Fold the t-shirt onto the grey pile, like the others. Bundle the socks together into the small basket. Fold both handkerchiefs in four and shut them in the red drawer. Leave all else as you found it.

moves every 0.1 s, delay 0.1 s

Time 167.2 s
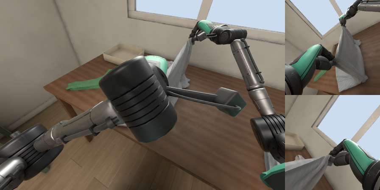C546 R565554409484575565483434573000t517538625i521552626m505549626r488547621l472549609e593570286 L511553310507591541487542410000t515455623i522449626m504452625r487453622l472451610e437572274 E488538

R501500499 L500501498e507510498
hold
hold
hold
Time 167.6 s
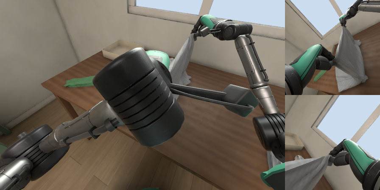C547 R566551407484574565483433572000t517538625i521552626m505549626r488547621l472549609e594570286 L511551309507590542487543411000t515455623i522449626m504452625r487453622l472451610e441575273 E488538

hold
hold
hold
hold
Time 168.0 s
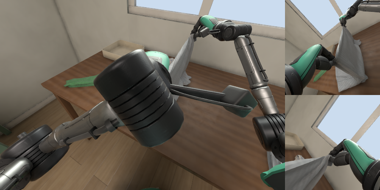C547 R565552407484574565483433572000t517538625i521552626m505549626r488547621l472549609e594571286 L511552309507590542487543411000t515455623i522449626m504452625r487453622l472451610e440575273 E488538

B497496500
B492490500
L502500499500500501500 B486484500
B481478500
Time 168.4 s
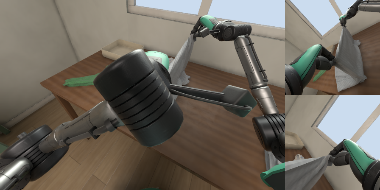C547 R565552407485574565483433572000t517538625i521552626m505549626r488547621l472549609e594570286 L511552309507590542487543411000t515455623i522449626m504452625r487453622l472451610e440575273 E488538

B476472500
B473469500
B471466500
B470464500
